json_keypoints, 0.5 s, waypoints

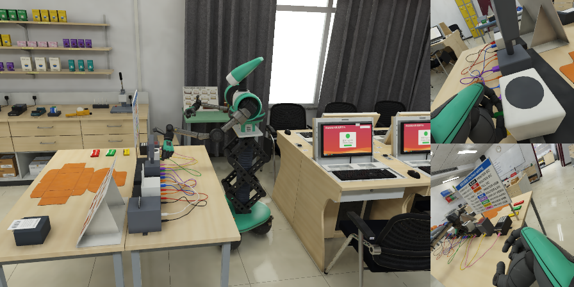R 395 -293 216, -13 91 -40, 99 14 0, 9, tips 17 30 106, 18 65 108, 7 43 74, -10 40 66, -21 39 59. L 629 341 92, 32 7 -94, 22 -98 0, 0, tips 12 -37 106, 18 -56 109, 6 -45 63, -10 -43 56, -22 -42 51. Base. Camera 565 2283 934, -14 -93 -35, -99 14 3
{"right": {"points": [409.9, -401.3, 264.9, 380.3, -294.6, 216.4, 409.3, -290.6, 216.5], "thumb": [16.9, 29.7, 106.1], "index": [17.6, 64.6, 108.1], "middle": [6.5, 43.4, 74.2], "ring": [-9.8, 40.1, 66.3], "little": [-21.0, 39.2, 59.2]}, "left": {"points": [590.8, 332.6, 205.5, 631.6, 331.1, 92.2, 627.3, 350.6, 92.2], "thumb": [12.4, -36.9, 105.5], "index": [18.4, -56.4, 108.9], "middle": [6.4, -44.6, 62.9], "ring": [-10.5, -43.3, 56.2], "little": [-22.0, -42.2, 50.6]}, "base": [0.0, 0.0, 0.000]}

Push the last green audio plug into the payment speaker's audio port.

{"right": {"points": [411.9, -400.9, 264.2, 381.8, -294.2, 215.7, 411.5, -290.1, 215.8], "index": [17.6, 64.5, 108.0], "middle": [6.5, 43.2, 73.7], "ring": [-9.9, 40.4, 65.7], "little": [-21.2, 39.2, 59.1]}, "left": {"points": [591.6, 333.9, 207.1, 632.8, 332.8, 94.0, 628.5, 352.4, 94.0], "thumb": [12.4, -35.7, 105.6], "index": [18.4, -57.3, 109.0], "middle": [6.4, -44.9, 62.5], "ring": [-10.0, -43.1, 55.7], "little": [-21.6, -42.2, 50.5]}, "base": [0.0, -0.6, 0.000]}
